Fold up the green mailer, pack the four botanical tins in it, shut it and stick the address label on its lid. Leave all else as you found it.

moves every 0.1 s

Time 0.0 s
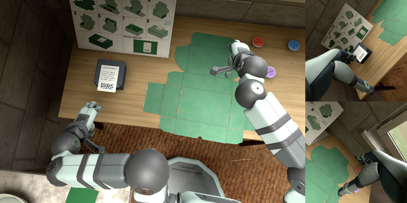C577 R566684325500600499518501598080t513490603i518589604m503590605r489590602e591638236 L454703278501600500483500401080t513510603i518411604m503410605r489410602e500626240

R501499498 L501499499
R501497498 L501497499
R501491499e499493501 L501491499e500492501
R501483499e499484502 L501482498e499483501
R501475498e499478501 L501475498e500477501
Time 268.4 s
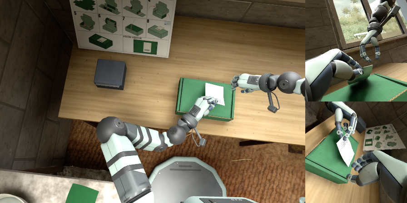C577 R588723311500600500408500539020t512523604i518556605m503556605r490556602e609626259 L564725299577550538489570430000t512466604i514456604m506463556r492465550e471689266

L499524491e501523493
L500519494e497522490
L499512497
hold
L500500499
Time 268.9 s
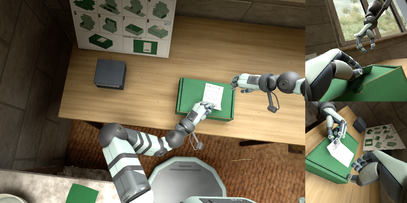C577 R587723311500600500408500539020t512523604i518556605m503556605r490556602e609626259 L563735296577550539489571430000t512466604i514456604m506463556r492465550e470697263

hold
R498500499
R485505501
R471510503
R463514504
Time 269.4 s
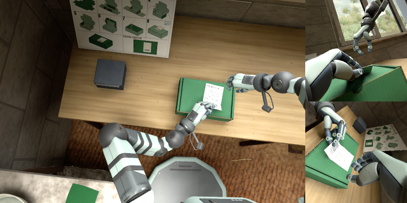C577 R583724312500600500408500539020t512523604i518556605m503556605r490556602e605627260 L563735296577550539489571430000t512466604i514456604m506463556r492465550e470697263

R463515504
R469520502
R478524501 Li500502500
R489525500
R497520500
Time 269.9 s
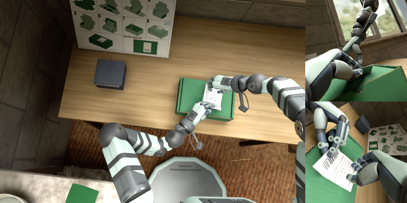C577 R568736314501600500408501539020t512523604i518556605m503556605r490556602e598636264 L563735296577550539489571430000t512466604i514456605m506463556r492465550e471697263

R500512499 Lt500499500i500501500
Lt500501500i500500499
Li500499500
Lt501501500i500498500
Rm500502501 Lt501501500
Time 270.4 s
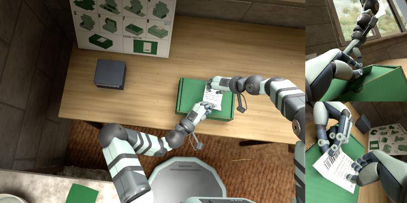C577 R567738314500600500408500539019t512523604i518555605m503554604r490556602e598637265 L563735296577550539489571430000t512468604i514455605m506463556r492465550e471697263

Ri500501501 Lt501504500i500496500
Lt501505500
Rt501500501m500503502 Li499497500
Lt501503500
Ri500502501
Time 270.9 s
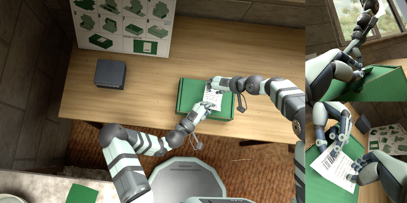C577 R567738314500600501408500539019t512523605i518555605m503555605r490556602e598637265 L563735296577550539489571430003t512473604i513451605m506463556r492465550e471697263

L501496502t502505500i500496500m500500502r500501502
Rm500503502 L501493504t502505500i499495501m500499503r500501504
L497493497t502505500m500499503r500501504
Rm500504502 L493494488t502503500i499497500m500500502r500500503
Ri500503500 L490494481m500500502r500500502e485504490
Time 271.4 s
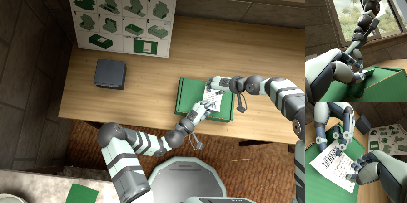C577 R567738314500600500408499539019t514523605i518555606m504554605r490556602e598637265 L562733295577550539489571430012t511479604i513446605m506463559r492466554e469696263

R503504499t498500499 L487493480i500498500e479505485
R503498498m499505501 L481488486t500501500i500497500m500500502r500500501e476497485
R502491494 L475482491i500496500e471484486
R499488480i500499500e500482490 L470480496t499503500i500495500
R496490466m500498499e499479487 L468480499t499502500i500497500m500501501
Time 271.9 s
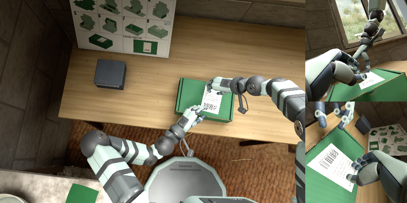C577 R567735311500600500408500539022t513523604i518557606m503559606r490556602e597633262 L551726289577550539489571430015t513480604i513442605m506463562r492466555e456692255

R496499472i500498500e499489493 L467481501t499504500i500495500
R499507488m501497499 L467482504t500502500i500498500
R500512499 L468483507t500505500i500495500
R502512501m500499500 L471485508
R502507499 L482490504
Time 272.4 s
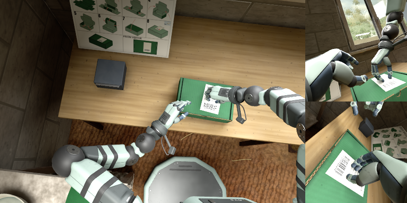C577 R566738304500600500408500539019t513523604i518555605m504555605r490556602e597632262 L534717292577550539489571430023t513486604i513436605m506464563r492466555e441678243

R502502498i500501500 L493496500
R502496497 L500499499
R501489493
R498487480e504484490
R496491468e504483489
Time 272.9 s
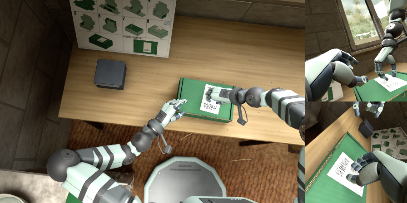C577 R566735301500600500408500539020t513523604i518556605m503556605r490556602e598629259 L532716292578550539489571430025t513487604i513435605m506464563r492466555e440677241

R497499474
R499507489
R501513499
R501512501
R501507500
